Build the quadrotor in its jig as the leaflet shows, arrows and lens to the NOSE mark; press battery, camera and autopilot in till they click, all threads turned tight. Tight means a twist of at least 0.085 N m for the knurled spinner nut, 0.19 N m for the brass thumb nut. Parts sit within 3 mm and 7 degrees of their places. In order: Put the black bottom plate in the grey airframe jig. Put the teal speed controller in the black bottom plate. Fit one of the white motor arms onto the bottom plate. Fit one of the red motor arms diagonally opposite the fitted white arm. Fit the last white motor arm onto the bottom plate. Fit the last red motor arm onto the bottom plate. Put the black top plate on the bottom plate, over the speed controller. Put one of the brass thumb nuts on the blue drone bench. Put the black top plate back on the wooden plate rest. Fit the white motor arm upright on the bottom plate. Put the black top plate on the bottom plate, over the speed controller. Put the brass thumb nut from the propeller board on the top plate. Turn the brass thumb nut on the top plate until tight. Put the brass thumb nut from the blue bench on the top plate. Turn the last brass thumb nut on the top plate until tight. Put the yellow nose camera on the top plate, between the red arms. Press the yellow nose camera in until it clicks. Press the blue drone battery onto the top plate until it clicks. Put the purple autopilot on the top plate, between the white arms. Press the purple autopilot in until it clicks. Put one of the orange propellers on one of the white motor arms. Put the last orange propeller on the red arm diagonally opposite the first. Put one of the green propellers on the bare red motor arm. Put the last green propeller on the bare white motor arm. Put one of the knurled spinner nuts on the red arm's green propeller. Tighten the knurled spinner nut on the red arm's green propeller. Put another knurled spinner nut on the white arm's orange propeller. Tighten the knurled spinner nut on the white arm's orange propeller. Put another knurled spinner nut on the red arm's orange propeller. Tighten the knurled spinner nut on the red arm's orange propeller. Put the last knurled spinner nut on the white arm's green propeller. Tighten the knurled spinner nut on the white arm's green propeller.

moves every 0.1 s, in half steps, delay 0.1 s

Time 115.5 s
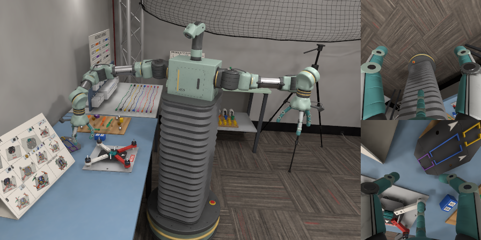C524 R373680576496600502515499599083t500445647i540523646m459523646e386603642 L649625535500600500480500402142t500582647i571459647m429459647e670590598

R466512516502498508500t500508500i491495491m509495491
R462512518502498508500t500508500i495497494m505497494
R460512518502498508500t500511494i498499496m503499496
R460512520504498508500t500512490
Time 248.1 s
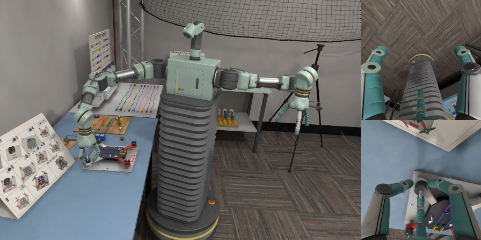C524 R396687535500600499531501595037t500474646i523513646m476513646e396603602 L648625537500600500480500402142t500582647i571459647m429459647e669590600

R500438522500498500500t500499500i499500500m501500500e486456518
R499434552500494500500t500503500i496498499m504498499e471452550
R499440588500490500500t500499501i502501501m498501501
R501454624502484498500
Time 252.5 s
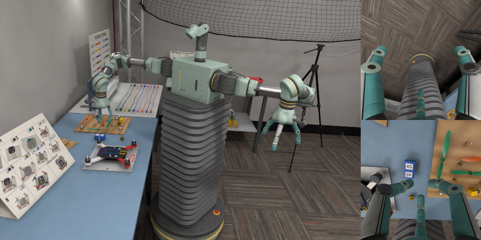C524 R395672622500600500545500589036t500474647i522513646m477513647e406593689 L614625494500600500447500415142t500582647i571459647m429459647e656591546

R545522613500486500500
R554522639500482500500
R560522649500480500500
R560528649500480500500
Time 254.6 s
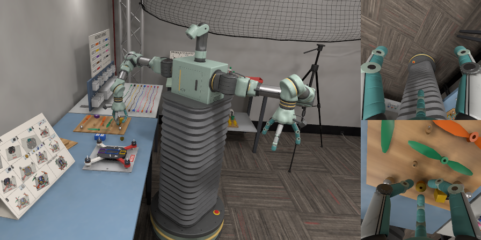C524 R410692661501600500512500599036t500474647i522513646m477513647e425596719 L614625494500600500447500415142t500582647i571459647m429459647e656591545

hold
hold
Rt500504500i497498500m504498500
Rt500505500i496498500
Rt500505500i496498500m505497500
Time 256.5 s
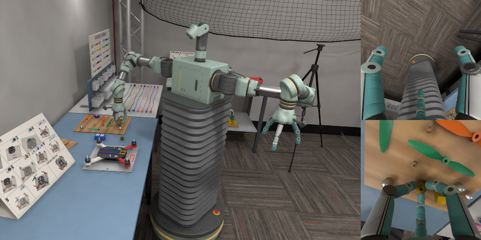C524 R410692661500600500512500599019t500483647i516509646m486509646e425596718 L614625494500600500447500415142t500582647i571459647m429459647e656591545

R506454470500472500500
R511450440500448500500
R513452414500426500500
R515454386500402500500
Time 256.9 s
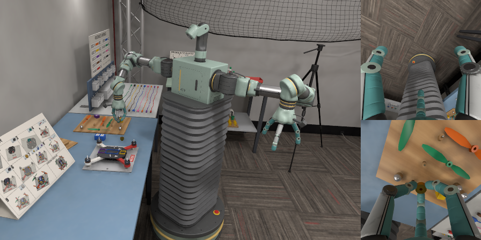C524 R411686656500600500495500600019t500483647i516509646m486509646e424595718 L615625495500600500447500415142t500582647i571459647m429459647e656591545

R518460368500386500500
R520464358500376500500e415498371
R522468354500374500500i489493494e420492357
R522470354500372500500t500511495i487492493m512492493e426480347
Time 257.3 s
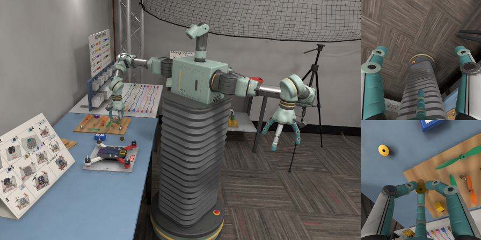C524 R414679633500600500433500574019t500483647i516509646m486509646e410596698 L614625494500600500447500415142t500582647i571459647m429459647e656591545

R520474354500372500500t500512494i486491492m514491492
R522478354498372500500i485491492
R520482352498372500500
R522484352498372500500t500512494m514490492
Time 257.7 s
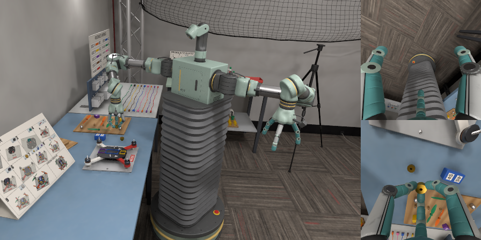C524 R417676610500600500401500515019t500483646i516509646m486509646e401592674 L614625494500600500447500415142t500582647i571459647m429459647e656591545

R520488352500372500500
R520492354498372500500
R520498358498376500500
R519506374498388500500
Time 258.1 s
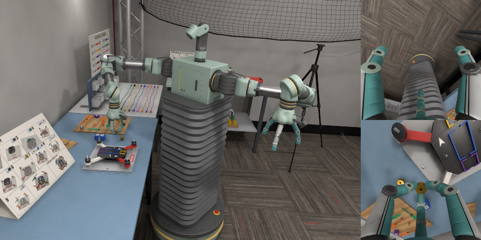C524 R419675589500600501410500456018t500483646i515509646m486508646e400590654 L615625494500600500447500415142t500582647i571459647m429459647e656591546

R515512392498404500500
R511522424498430500500
R507528452500454500500t500509496i490493495m509493495
R504526478500476500500
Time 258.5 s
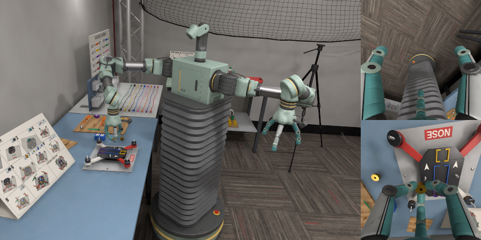C524 R422678572500600500444500417019t500483646i516509646m486508646e402589633 L615625494500600500447500415142t500582647i571459647m429459647e656591546

R502518492
R500508498t500509496
hold
hold
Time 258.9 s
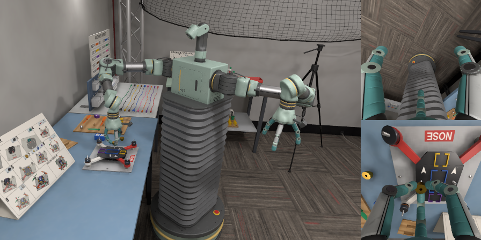C524 R422680570500600500448500414019t500483646i516509646m486508646e403591631 L615625494500600500447500415142t500582647i571459647m429459647e656591546

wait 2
R500500504
R498504504
R498508504
R498510504
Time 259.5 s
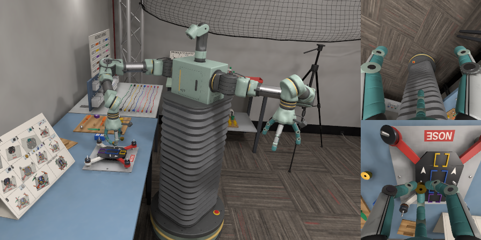C524 R422681570500600500448500415019t500483646i516509646m486508646e403591631 L615625494500600500447500415142t500582647i571459647m429459647e656591546

R500512502
R500512502
R500512502
R500512502
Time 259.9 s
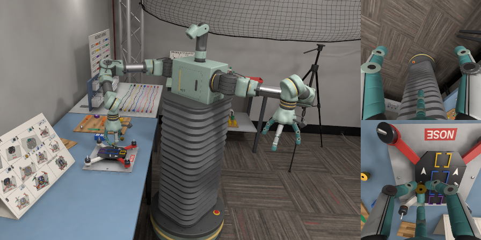C524 R422683570500600500448500414019t500483646i516509646m486508646e403592631 L615625494500600500447500415142t500582647i571459647m429459647e656591546

R500510502
Ri491492495
R500502502
Ri490492494m510493494
Rt500511495i488492493m512492493
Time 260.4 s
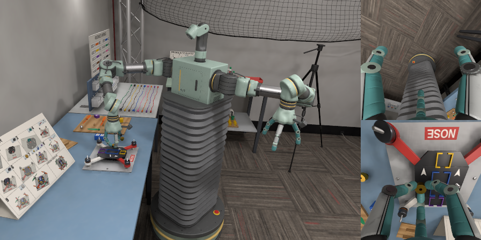C524 R422685570500600500448500415019t500482646i515509646m486508646e403593630 L615625494500600500447500415142t500582647i571459647m429459647e656591546

Rt500512494i487491492m513491492
R500500504500508500500t500513494i486491492m514491492
R500500504500550500500
R500498504498598500500
R502500504498638502500
R502500504498658502500
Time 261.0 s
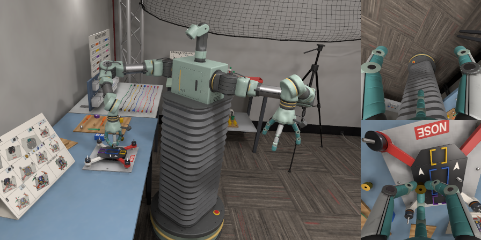C524 R422685570500600500420500440018t500482646i515509646m486508646e403595631 L615625494500600500447500415142t500582647i571459647m429459647e656591546

R502500504500666502500
R502500502500668500500
R502500502500668500500
R502500502498668500500
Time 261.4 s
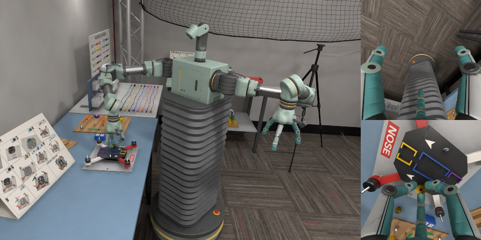C524 R422685571499600501403499524018t500483646i515509646m486509646e403601633 L615625494500600500447500415142t500582647i571459647m429459647e656591546

R502500502498668502500
R502500502498668502500i487490492m513489492
R502500502500668502500
R500500500500668500500
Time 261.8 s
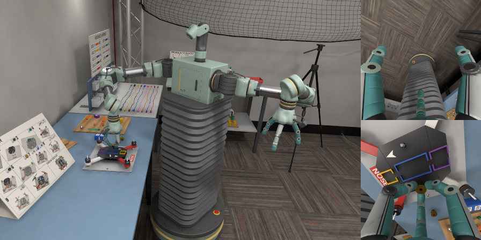C524 R422685571499600501458499591018t500483646i516509646m486509646e403606635 L615625494500600500447500415142t500582647i571459647m429459647e656591546

R500500500500668500500
R500500500500668500500
R500500500500668502500
R500500500500668502500
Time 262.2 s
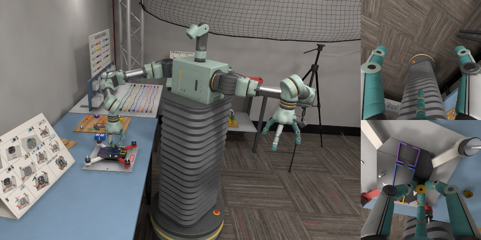C524 R422685570500600501545499589018t500483646i516508646m487509646e404613637 L615625494500600500447500415142t500582647i571459647m429459647e656591546

R500500502500668502500
R498500502498668502500i485491492m511488492
R498500502498668500500
R498500502500668500500
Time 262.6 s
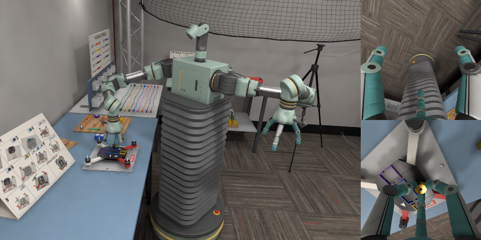C524 R422685570500600501598500521018t500483646i516508646m487508646e405619638 L615625494500600500447500415142t500582647i571459647m429459647e656591546

R498500502500668500500
R498500502500668500500t500510496i488494495m509491495
R500500504500668502500t500503499i496498499m503497499
R500500504500652502500t500499500i501500500m499500500
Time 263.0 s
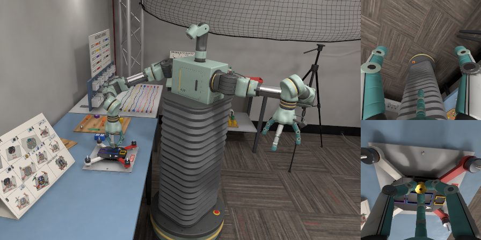C524 R422685570500600500577500437019t500482647i516509646m486509646e408626639 L615625494500600500447500415142t500582647i571459647m429459647e656591546

R500500504500570500500t500498500i502501500m498501500e500498498
R500500504500472500500t500497499i503502499m497501499
R500496504500390498500t500496500i504502500m497502500
R500494504500350498500t500495500i503503500m494503500
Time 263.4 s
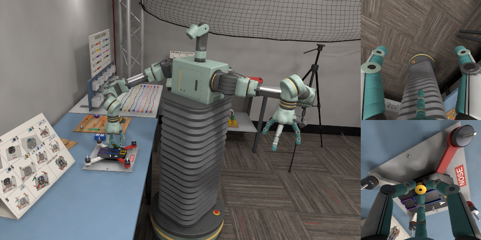C524 R422685570500600501561501421025t500479646i519510646m484510646e408627639 L615625494500600500447500415142t500582647i571459647m429459647e656591546

R500494502500336498500
R500496502498334498500i501502500
R500496504498334500500
R500498504498334500500
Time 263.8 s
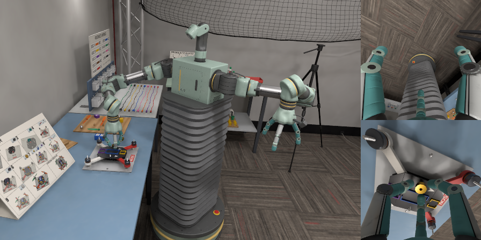C524 R422685570500600501600500495034t500475647i521512646m479513646e405619638 L615625494500600500447500415142t500582647i571459647m429459647e656591546

R500496504500332500500
R500498502500332500500
R500498502500332500500
R500498502500334500500
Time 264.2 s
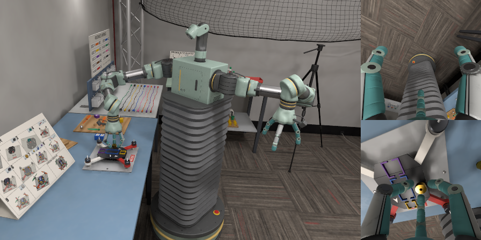C524 R422685570500600501566500575034t500475647i521513646m478513646e404612637 L615625494500600500447500415142t500582647i571459647m429459647e656591546

R500498504500336500500
R500496504500336500500
R500496504500336498500
R500496502500334498500
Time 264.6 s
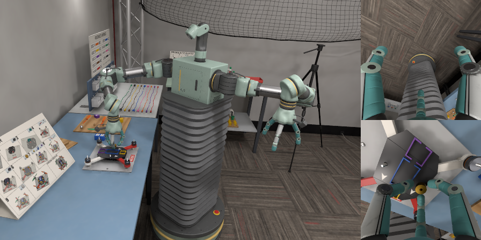C524 R422685570499600500474499596034t500475647i521513646m478513646e403604635 L615625494500600500447500415142t500582647i571459647m429459647e656591546

R500498502500334500500
R500498502500334500500
R500498502500334500500
R500498502500332500500
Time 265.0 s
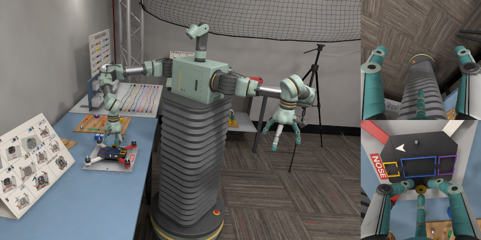C524 R422685570499600500409499540034t500475647i521513646m478513646e403599633 L615625494500600500447500415142t500582647i571459647m429459647e656591546

R500498502500332500500
R500498504500332498500t500503500i498499500m502498500
R500498504500332498500t500505500i497498500m504497500
R500498504500338498500t500505500
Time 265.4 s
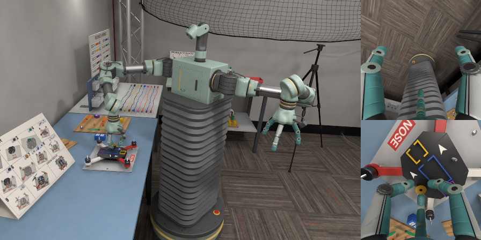C524 R422685570500600500411500454030t500477647i520512646m480512646e403594630 L615625494500600500447500415142t500582647i571459647m429459647e656591546

R498496502500378500500t500505500i497498500m504498500
R500498502500426500500t500505500i497498500m504498500
Rt500505500i497498500m504498500
R500498502t500500499i497498501m500500501
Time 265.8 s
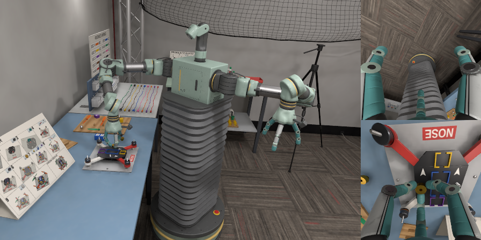C524 R422685570500600500448500415022t500482647i517510646m483510647e403591629 L615625494500600500447500415142t500582647i571459647m429459647e656591546

Ri497498501m500500499
Rt500499499i496498500m500500499
Rt500504499i497498498m505497498
R500498504500524500500t500509497i492496495m511494496
R500498504500570500500t500513495i488493493m515492493
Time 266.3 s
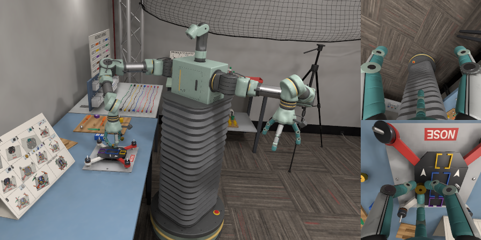C524 R422685570500600500448500414022t500481646i515508647m483510647e404591629 L615625494500600500447500415142t500582647i571459647m429459647e656591546

R500498504500618500500t500510496i490495494m512493494
R500500502500648500500i489495494
R500498502498662500500i488495494m511490494
R500498502498666500500t500510496i486495493m512489493
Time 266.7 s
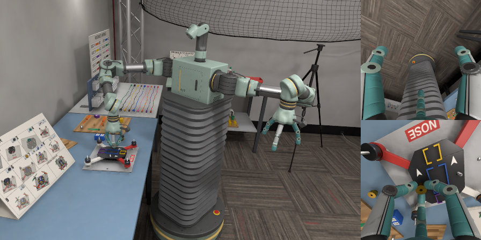C524 R422685570500600500415500447019t500483646i515507646m485510646e403593630 L615625494500600500447500415142t500582647i571459647m429459647e656591546

R500498504500668502500t500511495i484494492m514489492
R500498504500668500500t500512494m514488491
R498500504500668500500
R498498504500668500500
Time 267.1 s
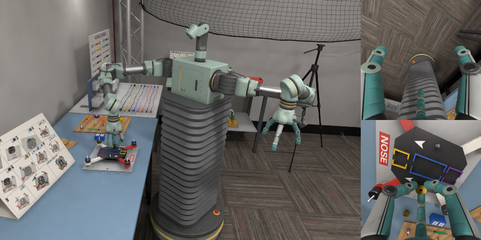C524 R422685570500600500410500543018t500483646i515507646m485510646e403600633 L615625494500600500447500415142t500582647i571459647m429459647e656591546

R500498504500668500500
R500498504500668500500
R500498502500668500500
R500498502500668500500i483495492m514488492
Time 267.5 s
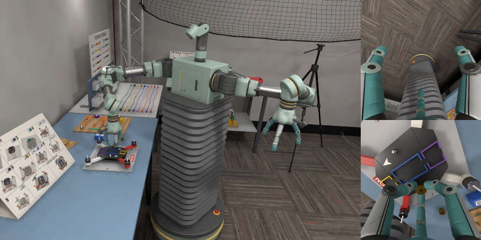C524 R422685570500600500477500597018t500483646i515507646m485510646e403606635 L615625494500600500447500415142t500582647i571459647m429459647e656591546

R500498502500668500500
R502498504500668500500
R502498504500668500500
R502498502500668500500
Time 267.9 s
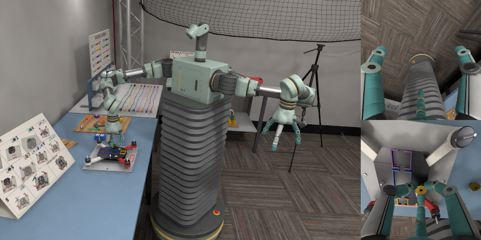C524 R422685570500600500553500585018t500484646i514508646m484509647e403610637 L615625494500600500447500415142t500582647i571459647m429459647e656591546

R502500502500668500500
R502500502500668500500
R502500502500668500500
R502498500500668500500
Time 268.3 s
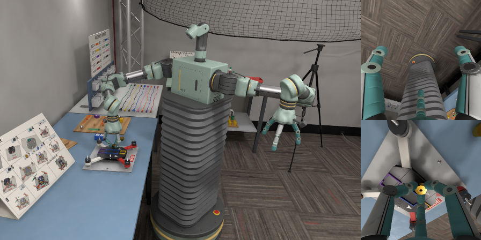C524 R422685571500600500600500500018t500483646i514508646m484509647e405619639 L615625494500600500447500415142t500582647i571459647m429459647e656591546

R500500500500666500500t500507498i491497496m508493496
R500500500500666500500t500501500i499500500m501499500
R500500500500622500500t500499500i501501500m499501500
R500498502500530500500t500498499i502502500m498501500
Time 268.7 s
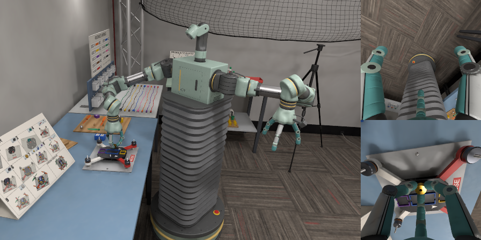C524 R422685571500600500563499422020t500482647i516508647m484510647e407626640 L615625494500600500447500415142t500582647i571459647m429459647e656591546

R500498502500434500500t500497499i502502499m497501499
R500496502500370500500t500494500i505504500m494503500
R500496502500342500500t500494500m495502500
R500496502500336500500
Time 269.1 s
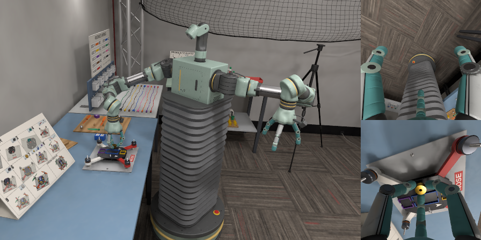C524 R422685570500600500581500441030t500477646i519511646m480512647e406622639 L615625494500600500447500415142t500582647i571459647m429459647e656591546

R500498504500334500500m499500500
R500498504500332500500i501501500
R500498504500332500500
R500498502500332500500
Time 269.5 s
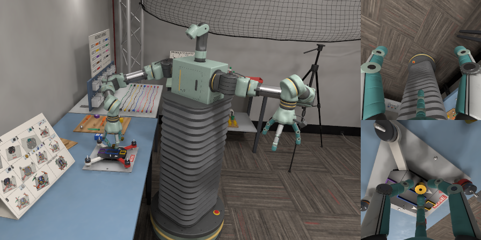C524 R422685570500600500597500526035t500474646i522512647m478513647e404615638 L615625494500600500447500415142t500582647i571459647m429459647e656591546

R500496502500332500500
R500498502500332500500
R500496502500332498500
R500498502500332498500
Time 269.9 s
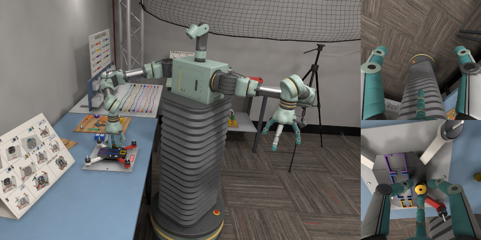C524 R422685570500600501540500592035t500474646i522513647m478513647e403608636 L615625494500600500447500415142t500582647i571459647m429459647e656591546

R500498502500334500500
R500498504500334500500
R500498504498332500500
R500496504500332498500
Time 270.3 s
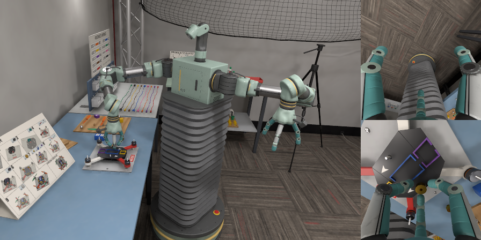C524 R422685570499600501464499593035t500474646i522513647m478513647e403604634 L615625494500600500447500415142t500582647i571459647m429459647e656591546

R500498502500332498500
R500496502500332500500
R498498502498332500500
R500498502500332500500
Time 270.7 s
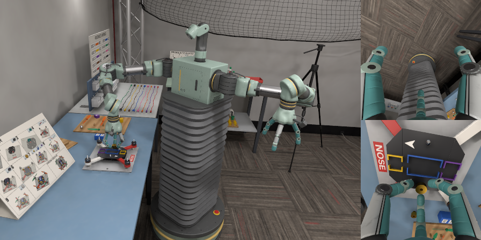C524 R422685570500600500402500519035t500474646i522513647m478513647e403597632 L615625494500600500447500415142t500582647i571459647m429459647e656591546

R500498502500332500500t500504501i496498500m505498500
R500496502500332500500
R500496504500356500500t500504500i496498500m505497500
R500498504500402500500t500506500i496497500m505497500
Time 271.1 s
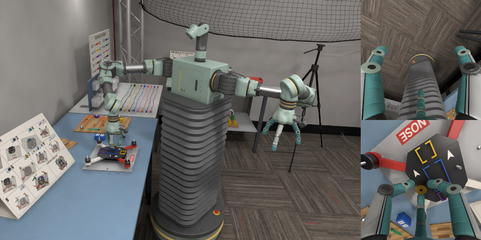C524 R422685570500600500424499435028t500478647i519511647m482511647e403592630 L615625494500600500447500415142t500582647i571459647m429459647e656591546

Rt500506500i496497500m505497500
R500498502t500505500i496497500m501500500
Rt500501499i499499499m503499499
Rt500505497i493496496m509496496
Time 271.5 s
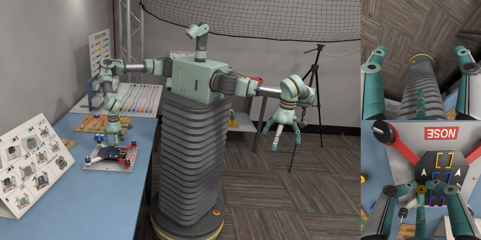C524 R422685571500600500448500414021t500482647i516510647m483509648e403591629 L615625494500600500447500415142t500582647i571459647m429459647e656591546

Rt500509496i489493494m514493493
R500498502500506500500t500509496i489493494
R500498502500544500500
R502498502500594500500
R502498502498636500500i489494495
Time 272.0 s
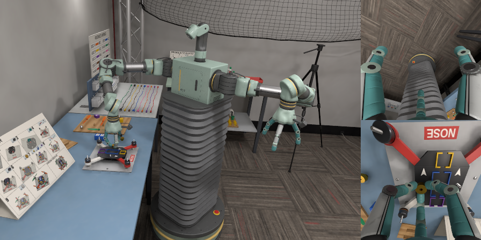C524 R422685570500600500440500420019t500483646i516508646m485508647e403592629 L615625494500600500447500415142t500582647i571459647m429459647e656591546

R500498502498658500500t500510496i487494494m513493493
R500498502498666500500t500511495i486493493m515492492
R500498502500668500500t500512494i484492491m516491491
R500500502500668500500
